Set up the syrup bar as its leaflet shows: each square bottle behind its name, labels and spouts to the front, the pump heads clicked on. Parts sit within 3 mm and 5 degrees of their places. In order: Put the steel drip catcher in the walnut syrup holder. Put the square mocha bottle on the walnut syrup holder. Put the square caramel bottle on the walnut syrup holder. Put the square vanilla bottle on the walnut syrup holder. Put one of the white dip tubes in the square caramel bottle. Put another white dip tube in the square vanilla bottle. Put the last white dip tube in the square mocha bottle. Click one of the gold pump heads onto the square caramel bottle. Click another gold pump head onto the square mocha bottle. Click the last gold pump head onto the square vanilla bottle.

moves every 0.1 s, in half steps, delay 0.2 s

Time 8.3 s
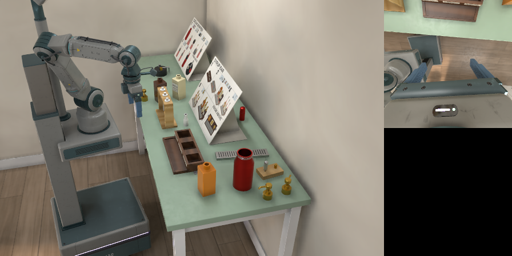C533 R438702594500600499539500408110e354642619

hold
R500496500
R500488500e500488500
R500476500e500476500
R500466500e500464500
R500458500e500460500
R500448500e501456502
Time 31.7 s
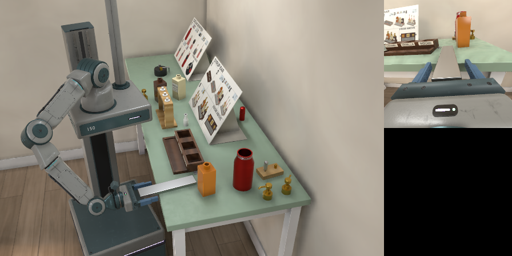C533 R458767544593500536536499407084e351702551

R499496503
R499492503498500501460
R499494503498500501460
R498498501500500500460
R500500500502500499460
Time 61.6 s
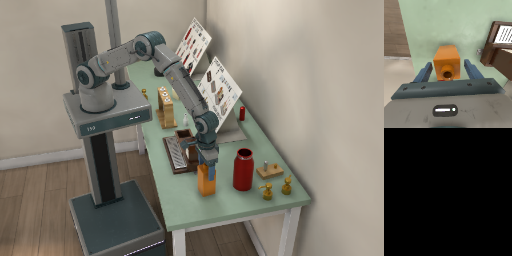C533 R510744543500600500462500592065e459630589

R498498501500500500490
R498484501500496500490
R500466500500490500490
R500446500500480500500
R498436501500468500500
R497436504500462500500
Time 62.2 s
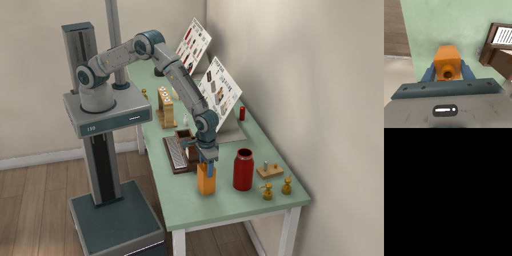C533 R510741543500600500459500591056e458629590

R498438508500460500500
R498438513500462500500
R494438515500462500500
R494440517500462500500
R493442520500460500500
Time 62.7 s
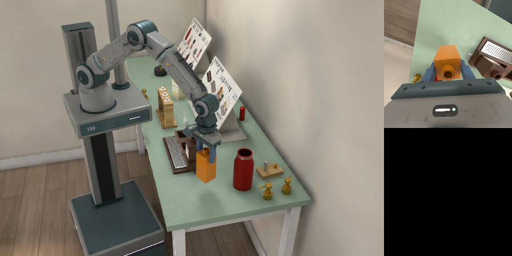C533 R510726545500600500432500573056e452620592

R492444527502460499500
R491448533502462499500
R490452535500462500500
R487456539500462500500
R488460544500460500500
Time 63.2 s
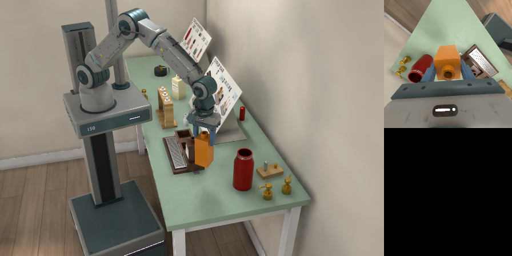C533 R508711551500600501410500544056e444611595

R485464547500460500500
R485470552500462500500
R484474553500462500500
R485480554500462500500
R483484555500462500500
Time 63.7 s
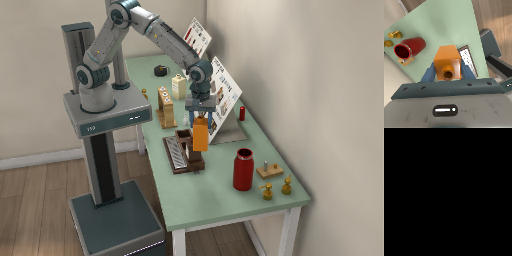C533 R505702563500600500400500509056e437602601

R484490557500460500500
R484492557502460499500
R484494557502462499500
R482498558500462500500
R482500558500462500500
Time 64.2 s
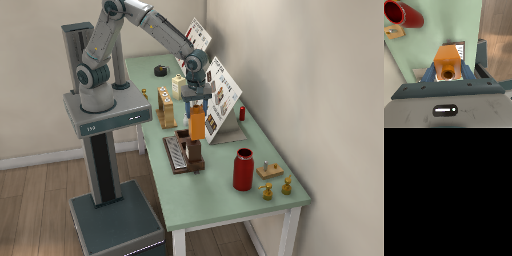C533 R501699578500600500404500473056e430596607

R484500557500462500500
R483502555500460500500
R483502555500460500500
R482504558500462500500
R484506557500462500500
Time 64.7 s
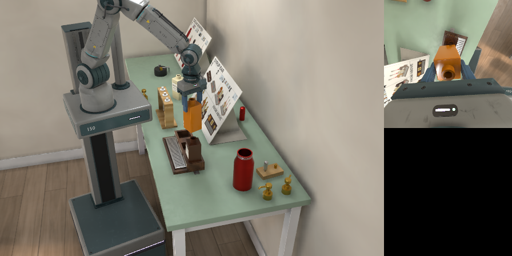C533 R497700593500600500419500441056e425592613

R484508557500462500500
R483510555501460502500
R483512555500460500500
R485516554500462500500
R484520553500462500500
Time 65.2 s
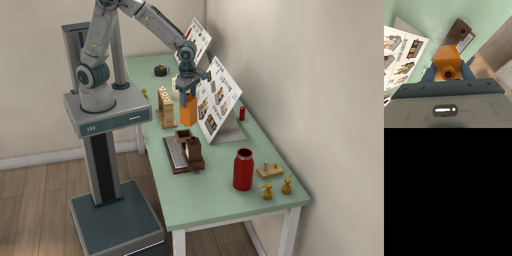C533 R492702608500600500445500416056e423590617

R484524550500462500500
R485528547502462499500
R486532545500462500500
R487538539500460500500
R490544535500460500500
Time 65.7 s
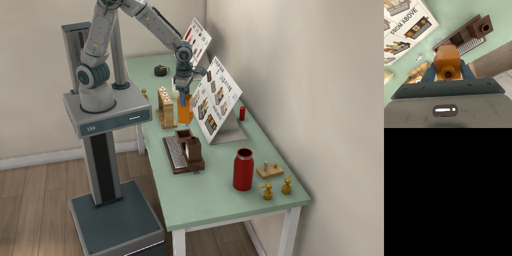C533 R489709622500600500478500402056e424590619

R492548527500462500500e536520482
R495550519500464500500e538522479
R497552511502470499500e541524484
R497548506500478500500
R497530502500488500500
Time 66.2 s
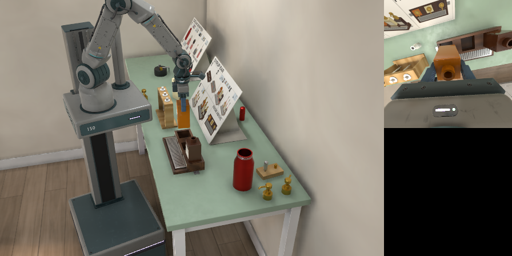C533 R486721630500600500513500401056e432595616

R497512499
hold
hold
hold
R502504499
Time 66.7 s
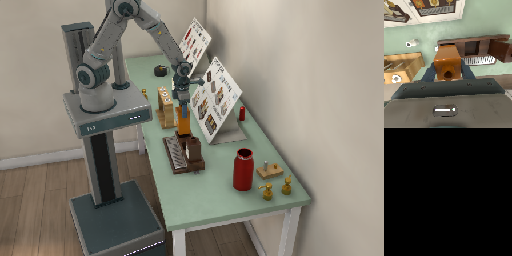C533 R486729631500600501524501403056e438598615

R503512498
R503514498
R502510499
R498512501
R498516501
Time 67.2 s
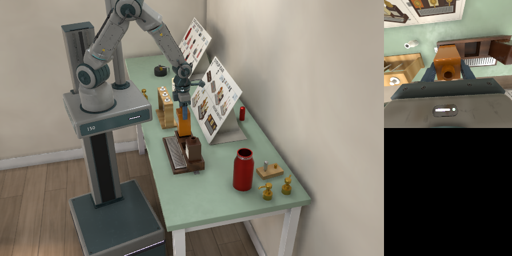C533 R487731630500600501524501403056e440599614

R500522500
R499528498
R498528501
R498524501
R500516500
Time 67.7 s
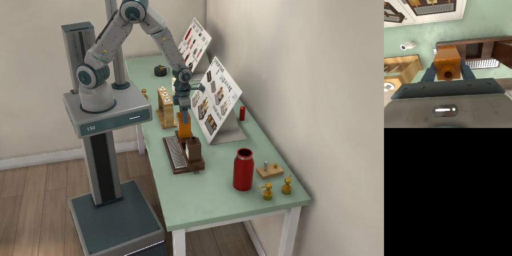C533 R487737630501600501524501403056e445602615

R499510498
hold
hold
hold
R500500500500498500516
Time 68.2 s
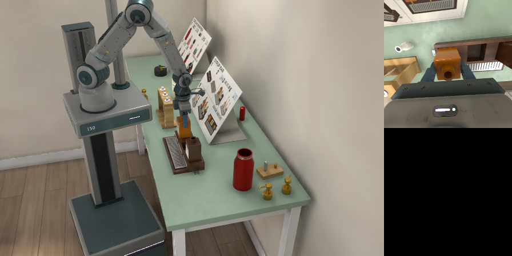C533 R487742630500600501524501403056e448605615

hold
R500498500500500500500
hold
R498490501
R498470501
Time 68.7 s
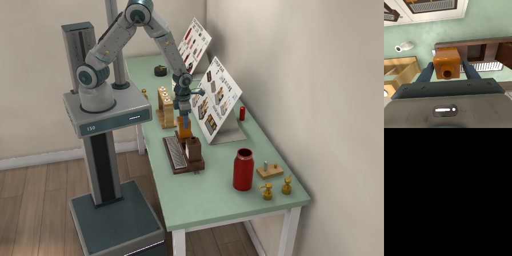C533 R487742630500600501524501403072e448605615

R498444505
R498420513500498500500
R495422537500494500510
R493446573500488500500
R489470600501486502500
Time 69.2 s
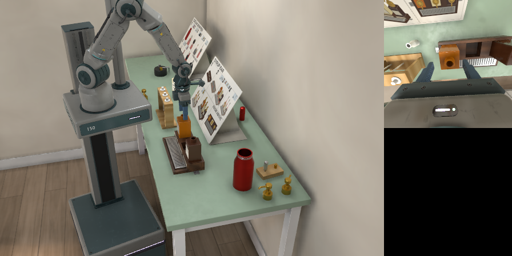C533 R487729632501600501525500403072e440599615

R490484609499486503500
R487490608500486500500
R487494608500486500500
R488496610500488500500
R488498610500488500500
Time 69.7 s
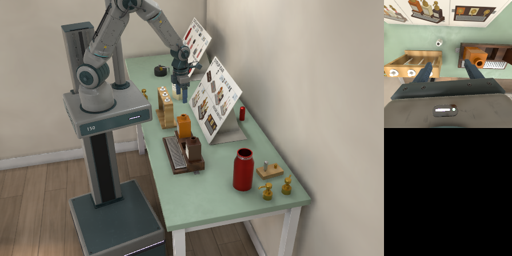C533 R484722659500600500537500407082e437595626

R487500608500486500500
R487500608500486500500
R488500610503486501500
R488498610503486501500
R489500607500486500500
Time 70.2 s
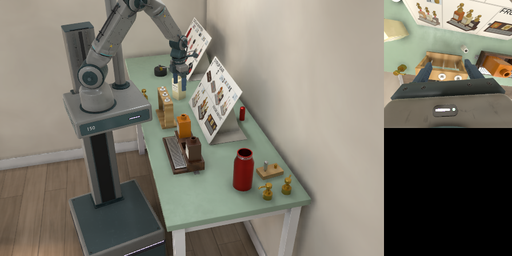C533 R481722688500600500548500412082e442598640

R489500607500486500500
R488502610500486500500
R487504608500486500500
R487508608502486499500
R489512607502486499500e521546562
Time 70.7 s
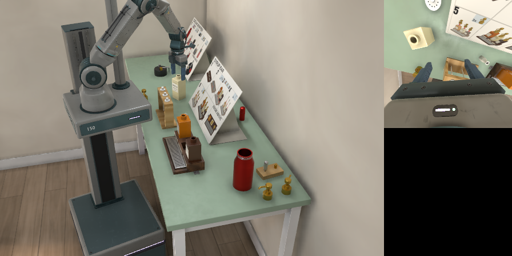C533 R478722717500600500559500419082e448605655

R490520593500488500500
R492532571500492500500
R493532545502494499500
R497520520
hold
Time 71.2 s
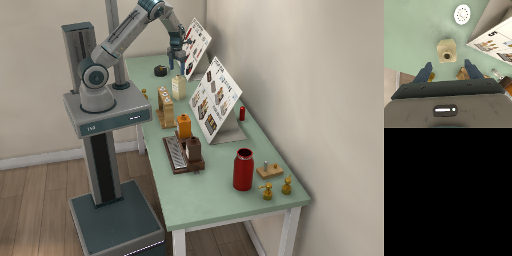C533 R476728740500600499567500425082e453617671

hold
hold
hold
R505512497
R510524497
R512542498
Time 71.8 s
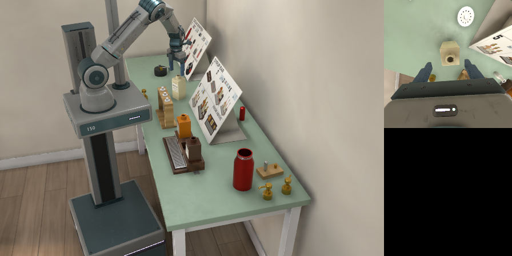C533 R476730742500600500568500426082e454619674

R511552499
R506554499
R502544499
R498528501
R500512500
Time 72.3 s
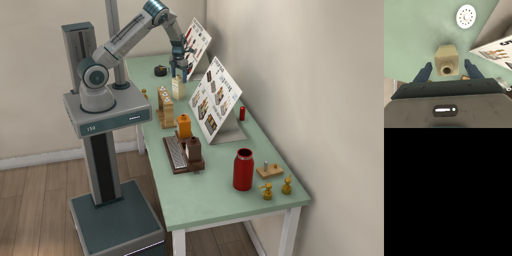C533 R478741741500600500567500426082e457625677

R499504498
hold
hold
hold
R500500500500500500460
R500500500500500500460
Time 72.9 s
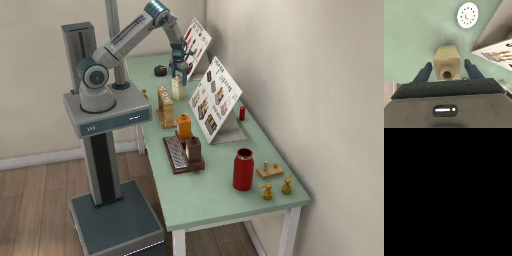C533 R478744741500600500568500426082e458627678

R500500500500500500460
R500500500500500500490
R501488497500500500490
R503468496500500500490
R509444479500504500500
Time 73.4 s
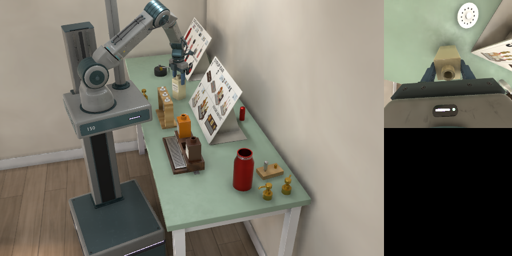C533 R478744741500600500568500426056e458627678

R520428450500508500500
R530432423500510500500
R540446407500510500500
R540458400500510500500
R536460397500510500500
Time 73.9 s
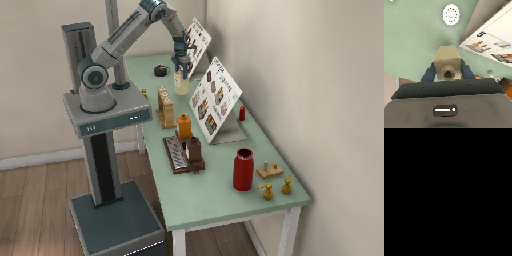C533 R483730729500600500563500423056e456618668

R528462395500510500500
R526464394498510501500e483466425
R523464393498510501500
R522464392500508500500
R517464392500510500500
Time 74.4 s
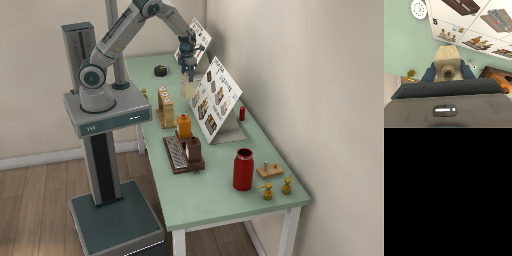C533 R491721701500600500556500417056e452607648

R515464391500510500500
R513464392499510498500
R512466390497510499500
R509464389498510501500
R509466389500510500500
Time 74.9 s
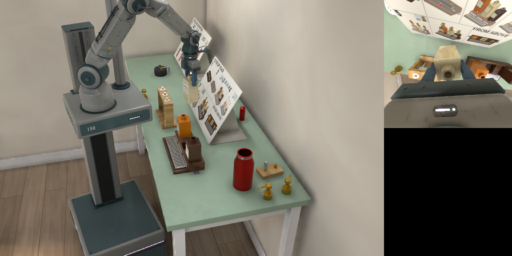C533 R496712673500600500548500412056e442599631

R505466390500510500500
R501466392500510500500
R499466391500510500500
R498466389497510499500
R493472389497510499500
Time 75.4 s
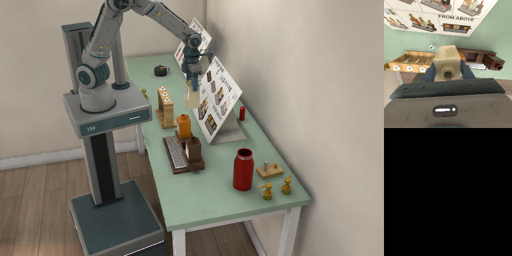C533 R497703644500600500540500408056e431593621

R489484390500510500500
R487512399500510500500
R489550415500510500500
R493582438500510500500
R496600461500510500500
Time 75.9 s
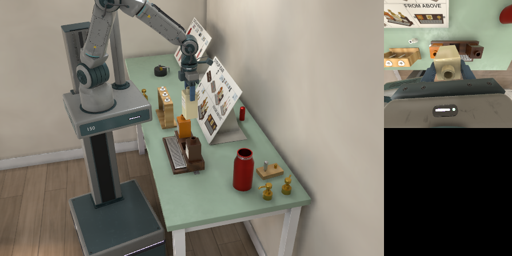C533 R494702616500600500531500405056e423591614

R497600479498508501500
R498590492498506501500
R498564501500504500500
R499532503
hold
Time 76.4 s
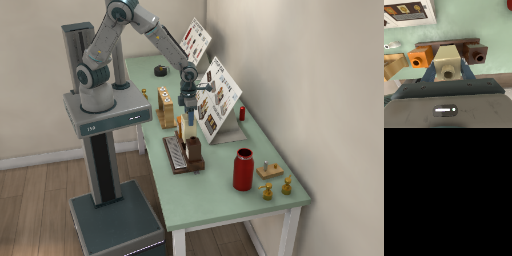C533 R493727607500600500525500403056e435600605

hold
hold
R497510502500502500500
R495520503
R497520502
R499512503
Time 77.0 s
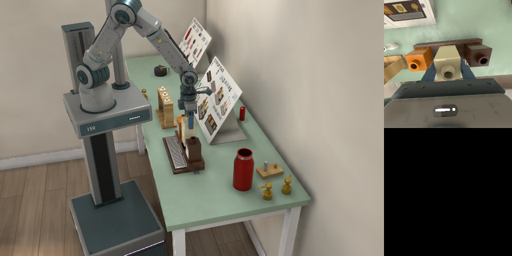C533 R493730608500600500524500403056e439602604

R498512501
R500516500
R500524500
R500528500
R498528501
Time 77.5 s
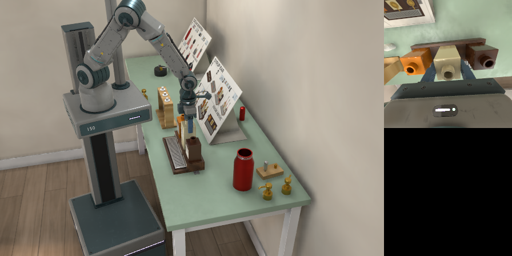C533 R493735608500600500524500403056e442604604

R498524501
R500516500
R500510500
hold
hold
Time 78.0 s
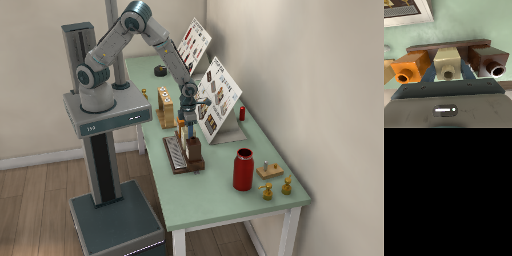C533 R493742608500600500524500403056e447608603

R500506500500500500516
hold
hold
hold
R498488501
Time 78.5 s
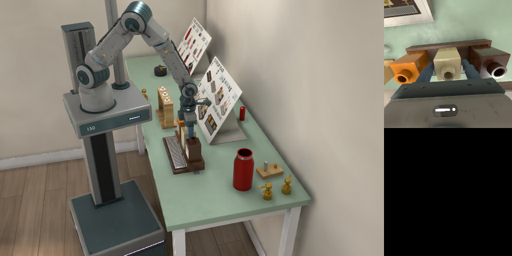C533 R493743608500600500524500403072e447609603

R498472501
R497446504
R495422507
R489420529500500500466
R477440561
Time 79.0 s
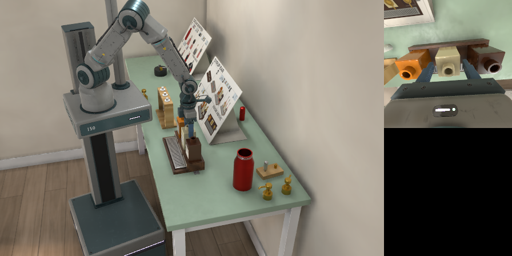C533 R493737608500600500524500403072e443605604

R466462588
R462474597
R462482597
R463486598
R463488598
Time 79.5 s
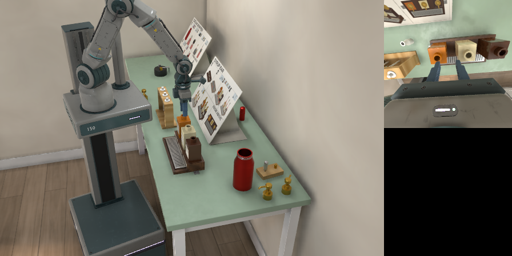C533 R486723625500600500524499403038e432595615

R461490598
R461492598
R462494599
R463494598
R463494598
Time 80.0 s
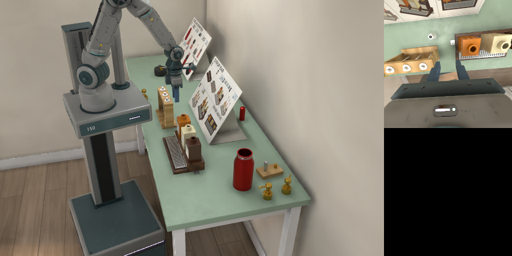C533 R477720651500600499524499403038e428591628

R462494599
R462496599
R461502598501500502500
R462506597
R468514587
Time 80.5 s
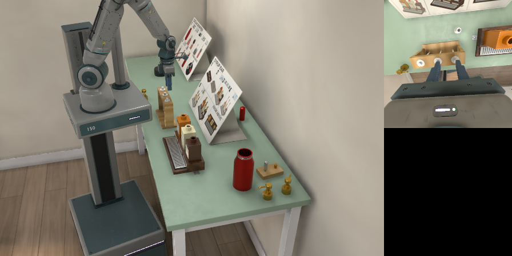C533 R467718677500600499524499403038e428591639

R475526567
R486528540
R493518516
R497508504
R499502498
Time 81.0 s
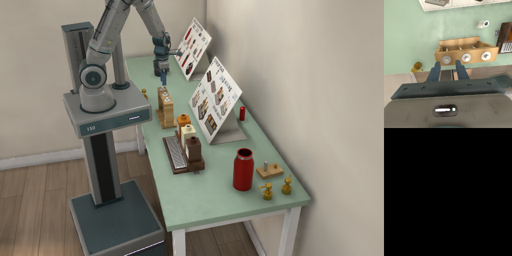C533 R460723697500600499524499403038e433595651

hold
hold
hold
R497508499
R496518497
R496528497
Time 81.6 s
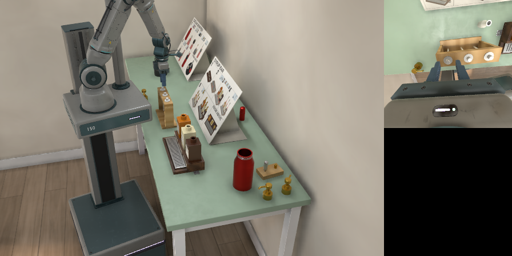C533 R460724697500600500524500403038e434595651

R497530499500498500500e522514511
R498522501e518512508
R500510500
hold
hold
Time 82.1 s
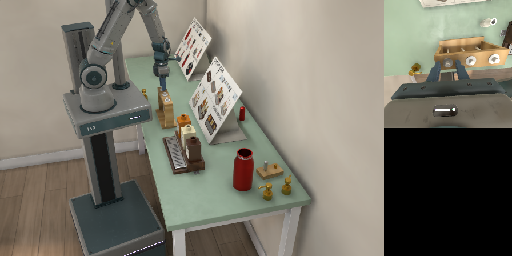C533 R459730697500600500525500403038e438598654

R500500500
hold
R500500500500500500462
hold
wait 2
R500496500
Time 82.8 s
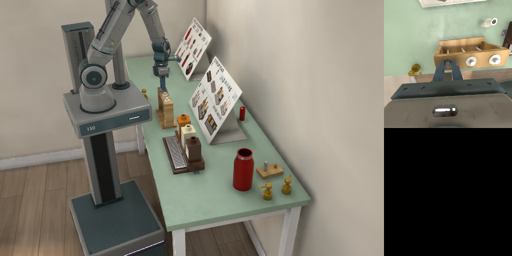C533 R459730697500600500524500403011e438598654

R500480500
R499456498
R499426498
R497404499
R498392501
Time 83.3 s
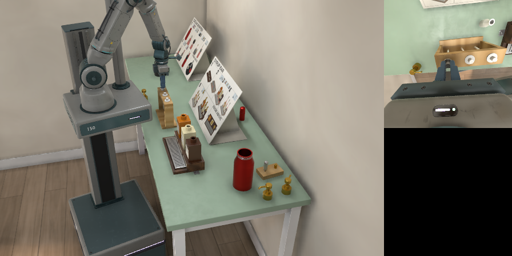C533 R459726697500600500524500403011e435596652

R500390500
R508394493
R518402483
R545430461
R568460441
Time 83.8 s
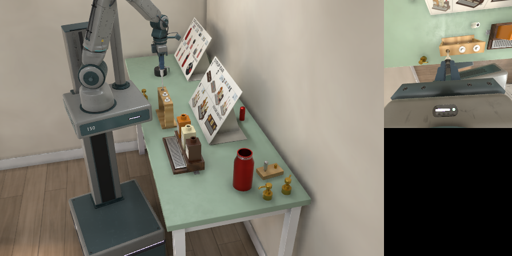C533 R460699697500600500524500403011e416586643

R577482425
R572492416
R561494409
R554494403
R549494399
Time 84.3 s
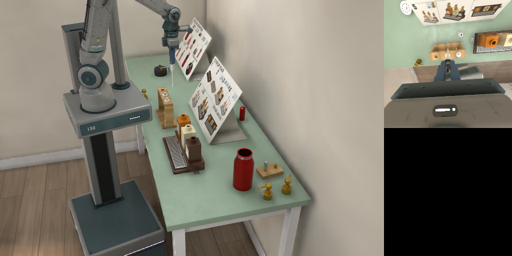C533 R475688681499600500524500403011e412585638

R541494397
R531494396
R522496392
R510500391
R500506397
